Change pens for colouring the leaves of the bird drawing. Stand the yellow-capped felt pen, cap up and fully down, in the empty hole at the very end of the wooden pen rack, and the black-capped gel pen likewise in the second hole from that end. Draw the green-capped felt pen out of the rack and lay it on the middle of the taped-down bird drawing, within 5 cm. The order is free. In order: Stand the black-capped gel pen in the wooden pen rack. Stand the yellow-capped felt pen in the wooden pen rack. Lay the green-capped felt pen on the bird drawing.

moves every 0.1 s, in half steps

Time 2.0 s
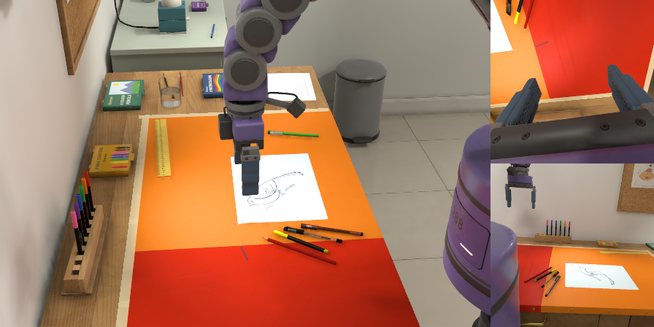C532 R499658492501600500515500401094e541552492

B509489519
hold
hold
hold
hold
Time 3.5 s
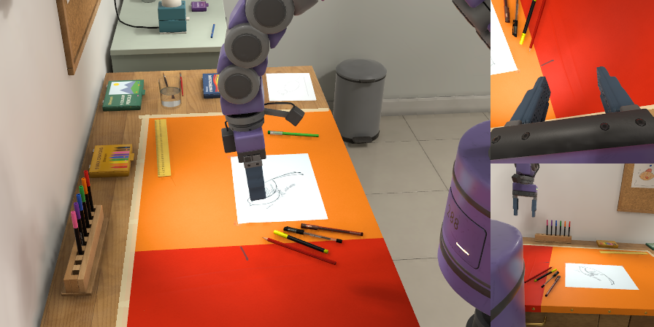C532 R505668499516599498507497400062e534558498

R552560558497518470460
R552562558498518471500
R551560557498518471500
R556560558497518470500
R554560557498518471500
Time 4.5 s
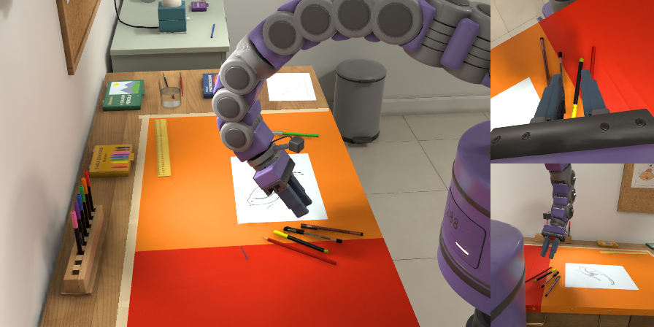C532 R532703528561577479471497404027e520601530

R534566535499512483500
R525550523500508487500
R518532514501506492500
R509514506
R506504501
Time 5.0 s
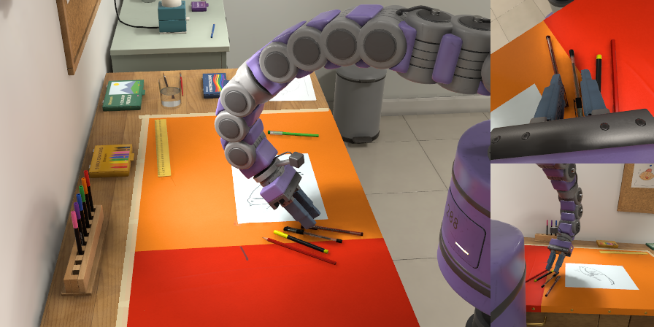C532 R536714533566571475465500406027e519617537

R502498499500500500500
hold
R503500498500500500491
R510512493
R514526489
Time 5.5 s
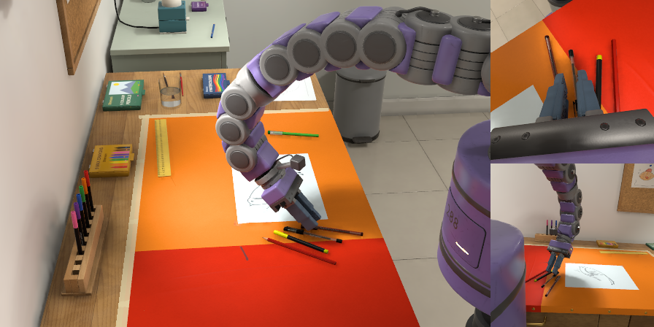C532 R538716532566570475465500406018e519618536

R513528490
R506522495
R502514499
R502508499500498500500
hold
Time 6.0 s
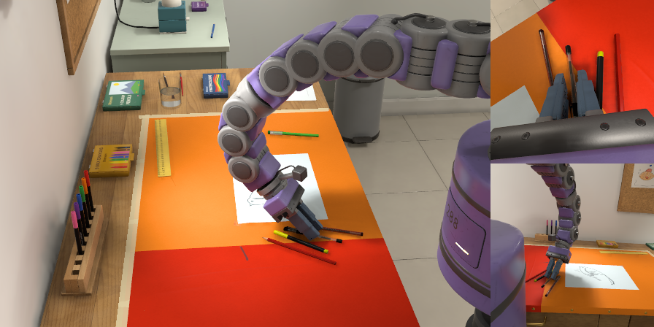C532 R538721532567570476466500406018e519624536

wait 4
R504496499
hold
hold
hold
R502496499500500500483
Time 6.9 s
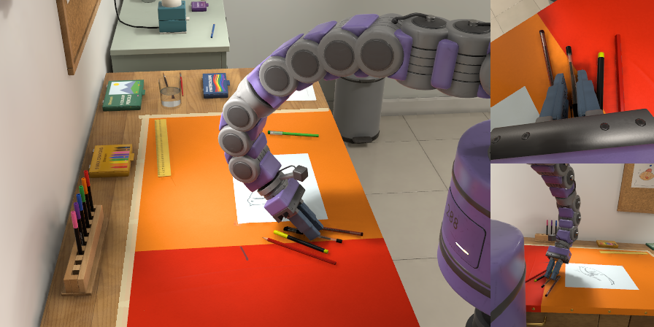C532 R539721532567570476466500406018e519624536

hold
hold
hold
R500486497501500504500
R495466496502500509500
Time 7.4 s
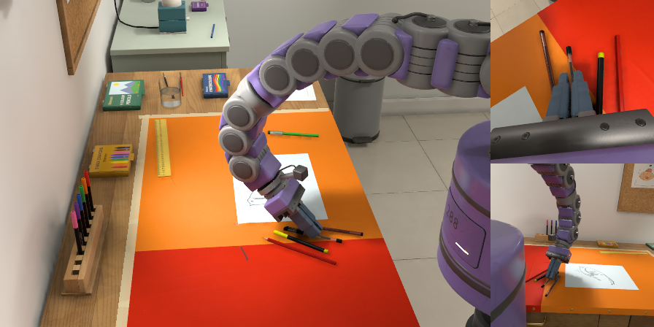C532 R539720532566571476466500406007e520622536

R480446493503498518500
R453436488505494526500
R433444478504494532500
R412462474507494535500
R401476470506494538500
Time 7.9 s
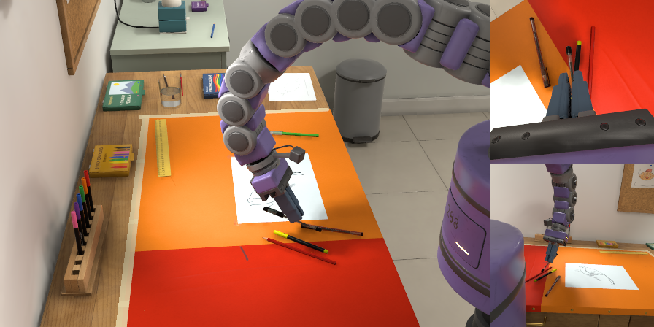C532 R524707528548586482470496405007e521601531

R400482468506492538500
R402482467506494538500
R399480466506494538500
R399480466506494538500
R399480466506492538500
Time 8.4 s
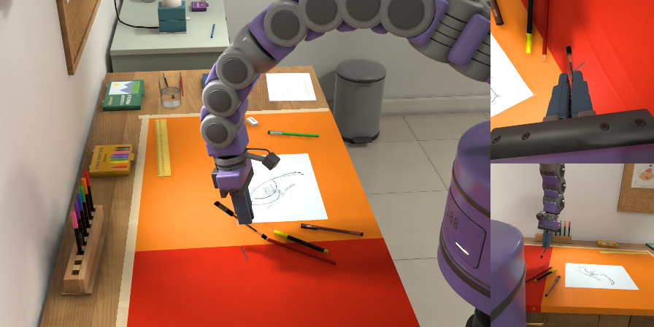C532 R497703519517598489478493403007e520592520

R397480468508492540500
R399480466506494538500
R399478466505494539500
R399478466506492541500
R400478468508494540500
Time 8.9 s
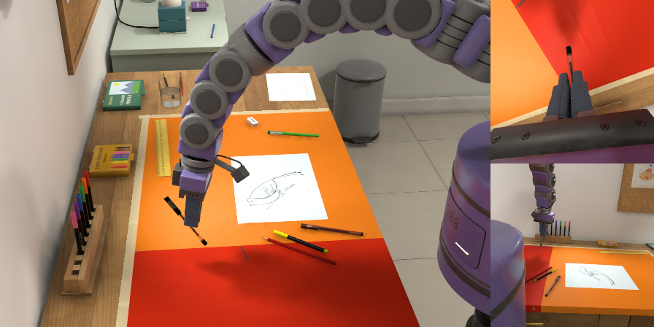C532 R469698511483598495488493401007e518590510

R399478466506494538500
R399478466506494538500
R401476465506492538500
R397476468506492541500
R397480473506494541500
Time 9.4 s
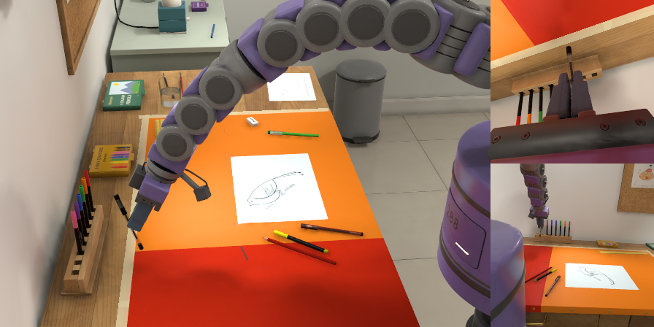C532 R441692502452588498496496400007e515595501

R400492478507494535500
R405506484506494531500
R420512491505496526500
R444514495502498519500
R467508500501498512500
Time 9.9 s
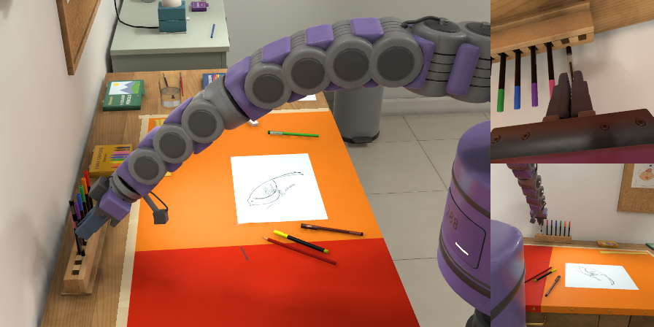C532 R418693498432573499501500400007e509611497

R487504503
R500500503500500503500
hold
hold
R501506504
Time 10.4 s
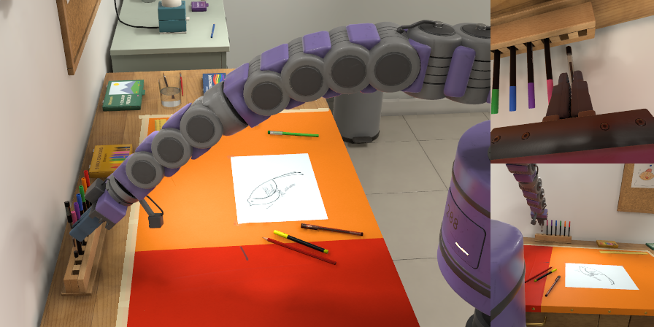C532 R416694498430572499501500400007e509613497

R500514507
R501514504
R502508503
R502514503
R503526500
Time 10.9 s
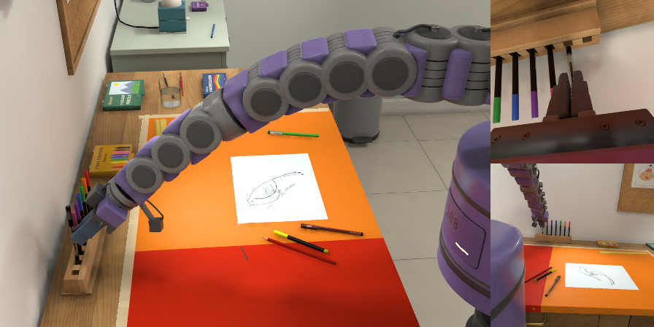C532 R416698499430572499501500400007e509617499

R502538499
R502540499
R503532500
R503520500
R503510500
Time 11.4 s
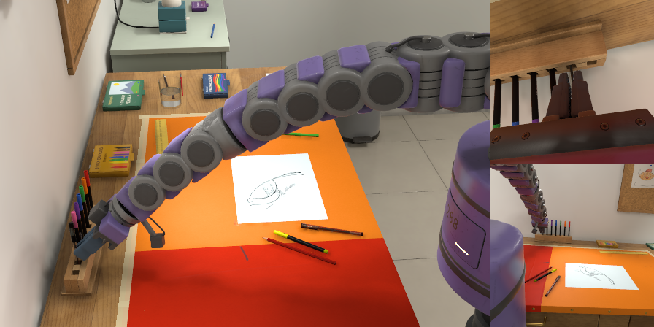C532 R416708499430572499501500400007e508626499

hold
hold
hold
hold
R504500499500500500513
hold
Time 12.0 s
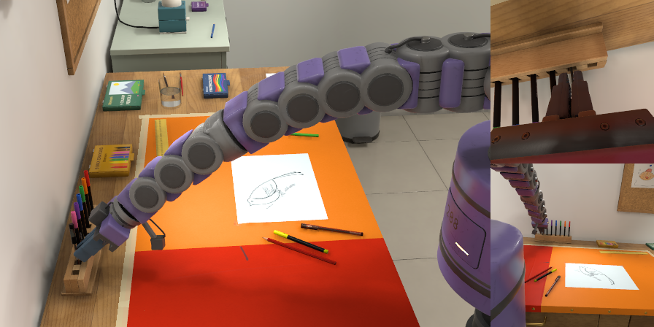C532 R416709500430571499501500400012e508627499

hold
hold
R512490499500500497500
R532482499498502494500
R558474504496504488500
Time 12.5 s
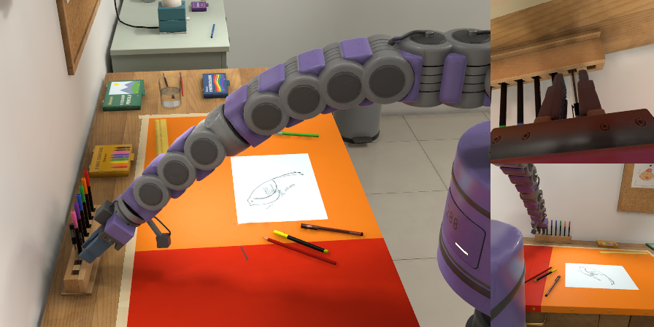C532 R421707499432573499500499400020e509623499

R586470510494506479500
R596480517491508472500
R591490521490510467500
R588500523489510463500
R588504523491512462500
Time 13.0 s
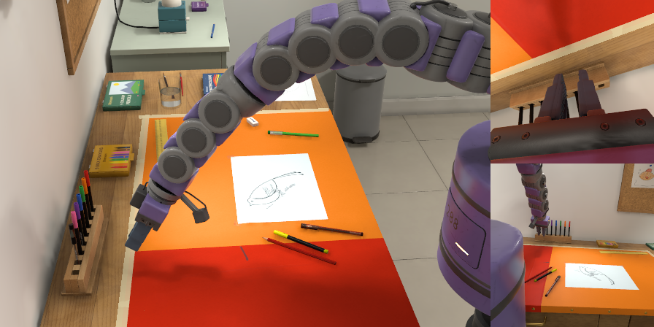C532 R445705504455589497491492401020e513604503

R589502525491512462500
R587500524489510463500
R588500526488510461500
R589502525488512461500
R588502523491512462500
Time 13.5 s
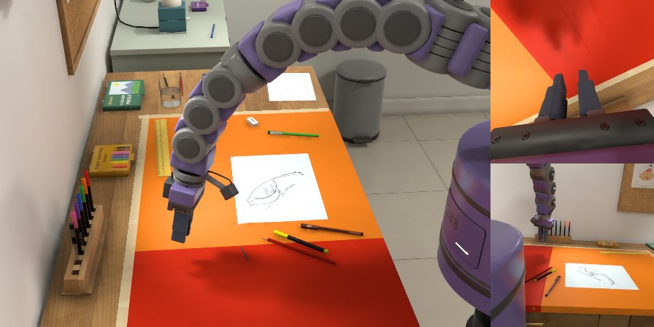C532 R468706510486599491477488403020e515598511

R591500524491512462500
R591500524491510462500
R588498523488510461500
R588498523488512461500
R588498523489512463500
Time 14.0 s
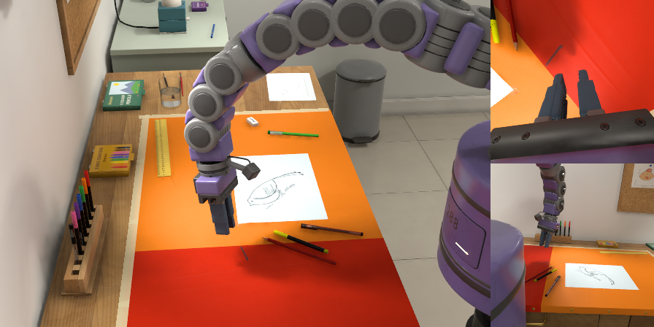C532 R491706516518597481464489408020e517598520

R591498524491510462500
R588496523491510462500
R587498522489512463500
R587500522489512463500
R588512523489510463500
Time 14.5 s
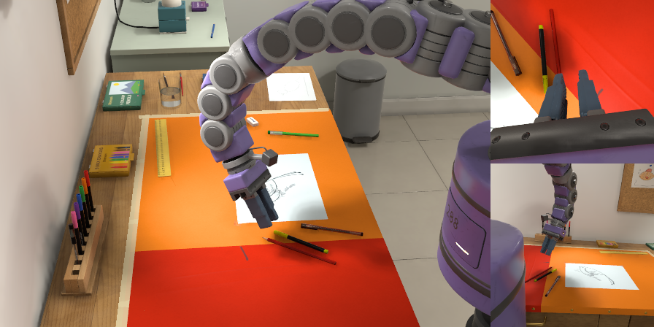C532 R514707522545584469452494413020e518604530

R588526523489510463500
R575530519491508469500
R553526513494506479500
R535518506497504487500
R515506503
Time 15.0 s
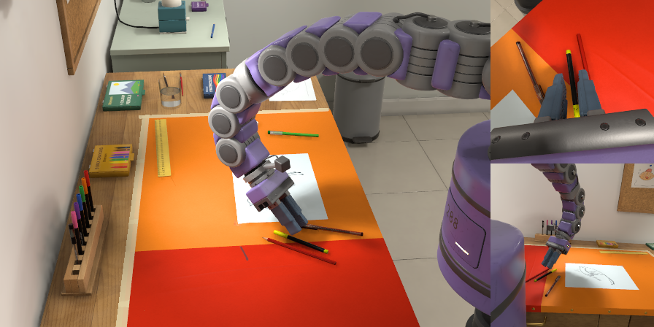C532 R529714526560571462446500416020e519619537

hold
hold
hold
R511514494500498500497
R518530491
R517532492
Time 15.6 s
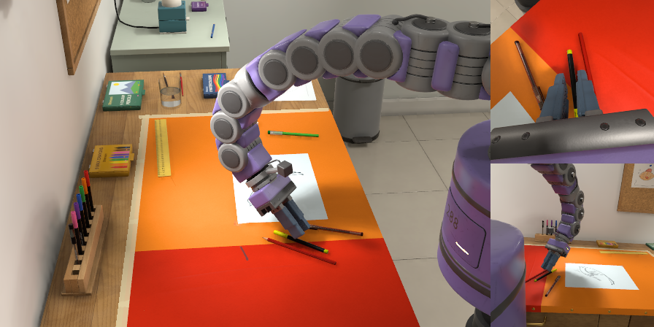C532 R530717526560571462447500415017e519622537

R508524497
R503514498
R502508499
hold
hold
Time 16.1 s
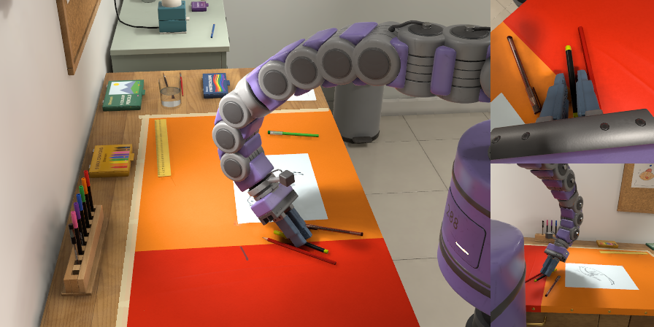C532 R531721525560570462447500415017e519626536

R502498499501500502483
hold
R502498499500500500500
hold
R502494499
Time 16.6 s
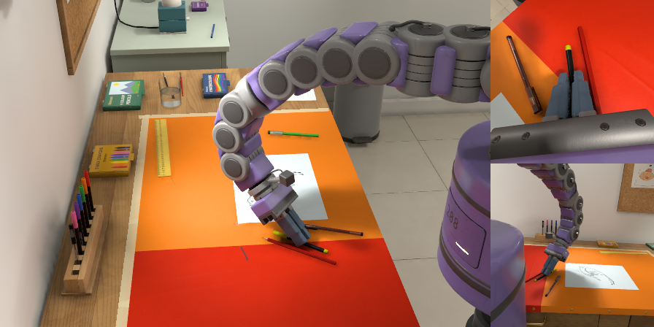C532 R531721525560571462447500415008e519626536

R497476500502498506500
R489456496504496512500
R470440490507494522500
R445436484509492531500
R429452476510490533500
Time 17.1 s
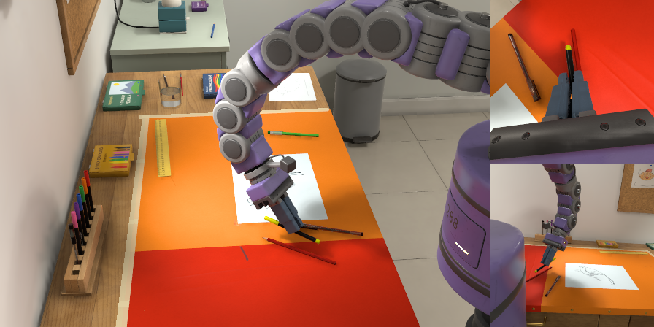C532 R524711523549581468451496413008e521608534

R415472471509490536500
R407482468511490537500
R407480468511488537500
R407482468511488537500
R405482467509490538500
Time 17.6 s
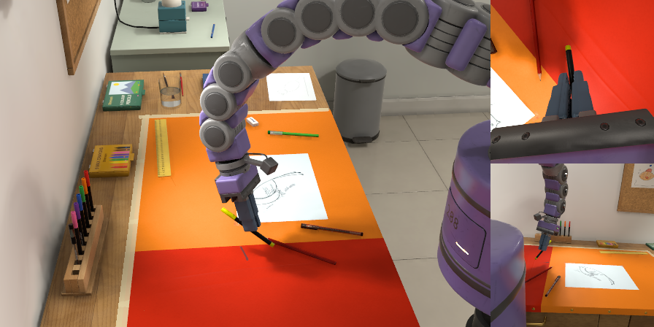C532 R500705516524595480462490408008e519596521

R406480469509490538500
R406478469511490537500
R405478467512490539500
R405478467510490540500
R406478466509488538500
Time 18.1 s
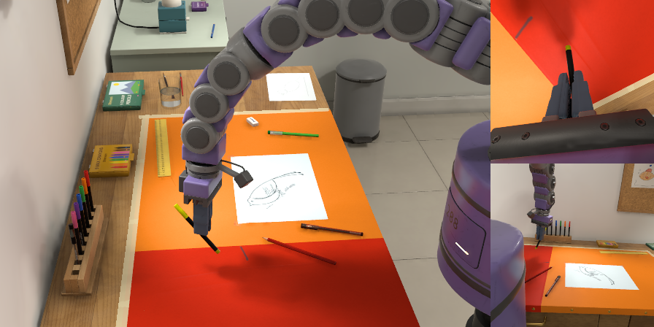C532 R474700507492599490475488404008e518591510

R406480466511488537500
R406478466511490537500
R409478466509490538500
R407476468510490540500
R406476466512490539500
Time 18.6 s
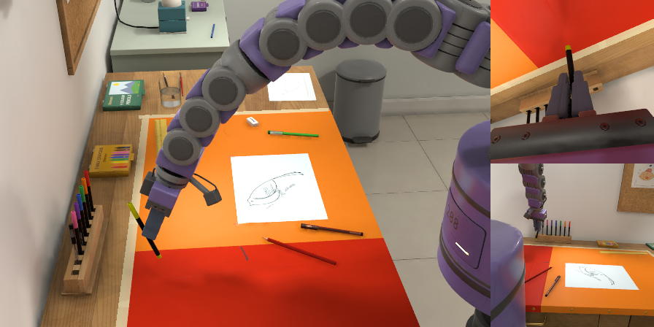C532 R449695499460592496488491401008e516593500

R403476466511490537500
R403482471511488537500
R404498480508490534500
R410512488507492530500
R427514493505494524500
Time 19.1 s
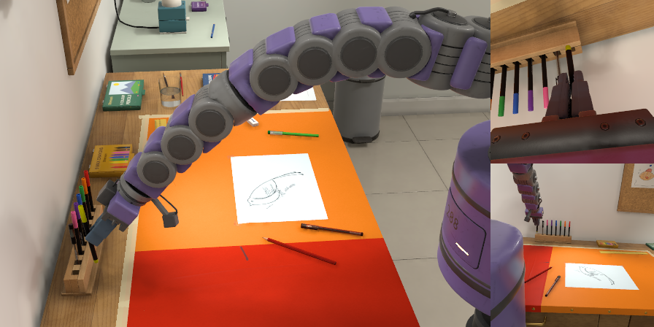C532 R423693492436576499499498400008e510607493

R452512496503496518500
R478506501
hold
hold
hold
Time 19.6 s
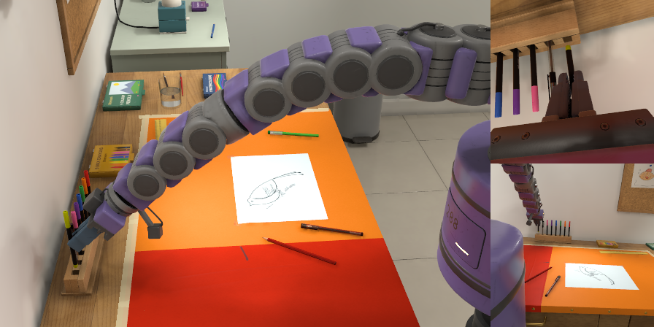C532 R416695492430571499501499400008e509614493

hold
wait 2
R500498500
hold
R501496502501500502500
R503496500
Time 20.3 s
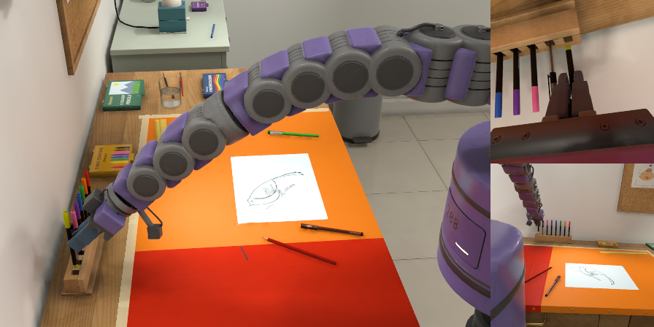C532 R416696492430571499501500400008e509614493

hold
R502500499
R499504498
R498512497
R500522497
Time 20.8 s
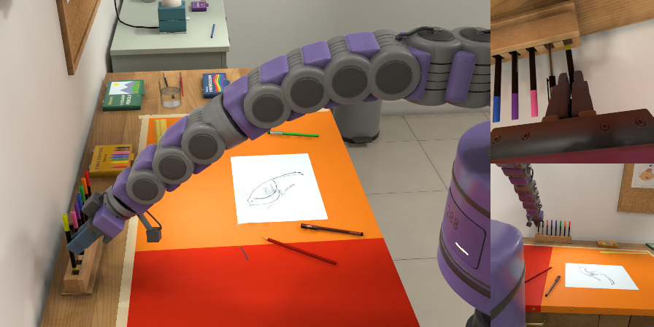C532 R416697492430571499501500400008e509616492

R504532499
R504540499
R503540500
R502530499
R500514500
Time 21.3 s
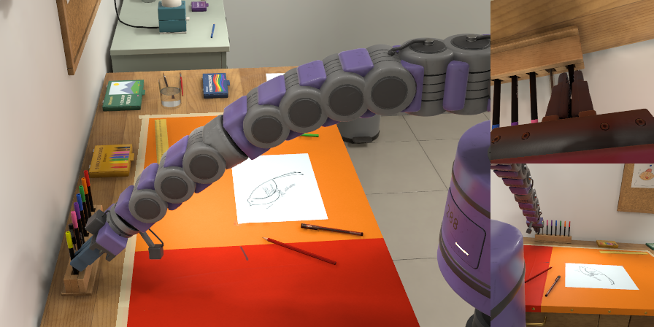C532 R416707492430571499501500400008e508626492

R503504500
hold
hold
hold
R500496500500500500512
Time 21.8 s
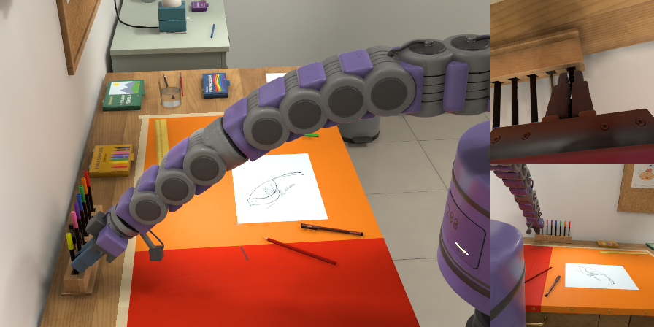C532 R416708492430571499501500400009e508626492

hold
hold
R503498500
R511492502
R524484502500500503500
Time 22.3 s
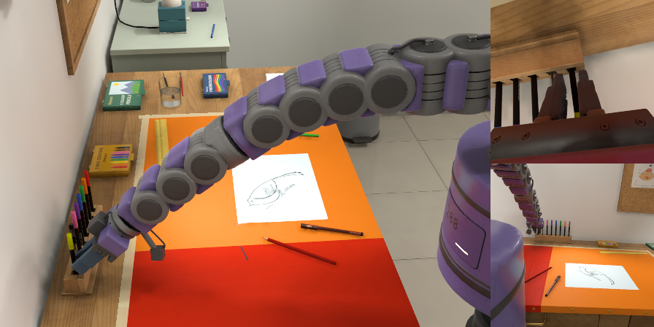C532 R417708492430571499501500400020e509626492

R537472512500502507500
R547464529500506510500
R545462549502508516500
R526462573503510523500
R511468590502512526500
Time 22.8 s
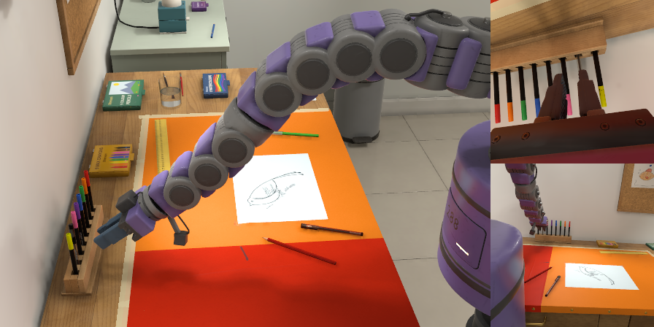C532 R426699504420560505494501400020e513614498

R500468596501512527500
R498472592501512524500
R489474584501510522500
R484478568502508516500
R484482548501504512500
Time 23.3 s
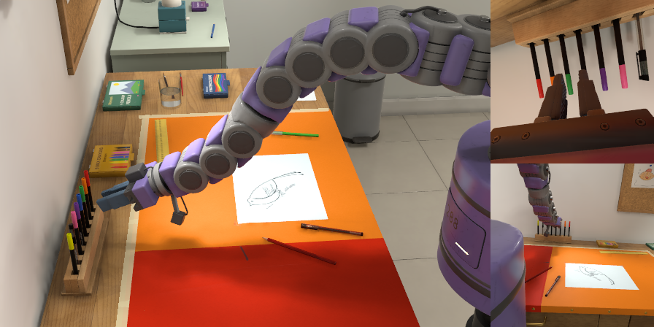C532 R423693526411544513485500401020e515617511

R491490527
R498496511
R503498500500502500500
hold
hold
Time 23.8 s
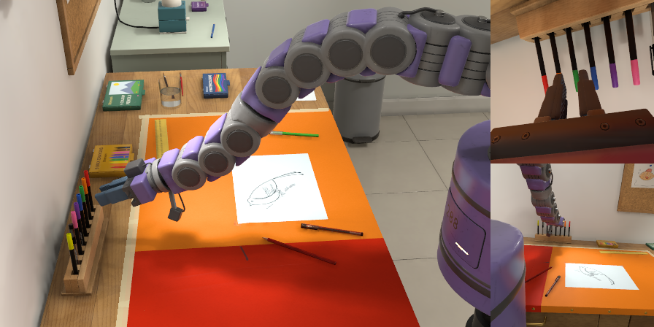C532 R423693528411543514484500401020e515618514

R490496497
R478498497501498502500
R476498495
R482496499
R482494499
